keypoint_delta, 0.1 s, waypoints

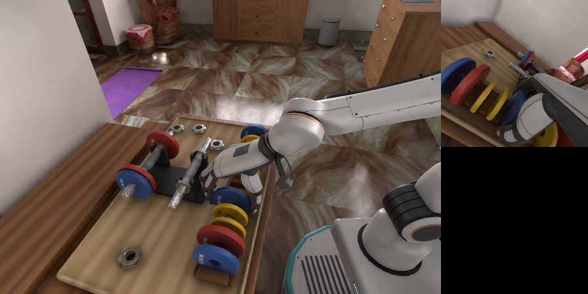R 14 546 419, 0 100 -1, -96 0 30, 96, tips 31 15 178, 32 127 178, 6 138 178, -18 139 173, -40 139 150. Base. Camera 596, -3 65 76, 100 4 0

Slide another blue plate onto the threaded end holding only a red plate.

R500499501485500504513500496t507520499i499482500m500500500r500500500l501500500 B500500500
